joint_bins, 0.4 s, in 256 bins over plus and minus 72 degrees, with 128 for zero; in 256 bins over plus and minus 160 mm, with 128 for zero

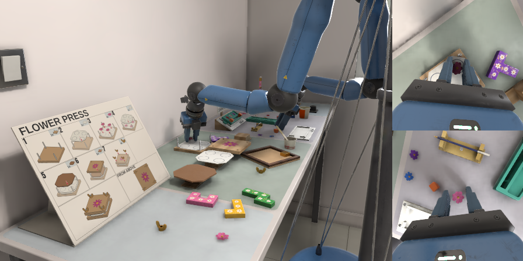R joints 9 -17 111 20 -79 125, 395 -187 18, 30 30 -91, 70 -71 0, 39. L joints 10 9 87 16 -76 139, 566 239 31, 37 -21 -91, -50 -87 0, 26. Torso joints 749. Base. Camera -347 1221 443, 64 -71 -27, -75 -67 -2

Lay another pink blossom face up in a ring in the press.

128 128 128 128 128 128 67 128 128 128 128 128 128 84 128 128 128 128
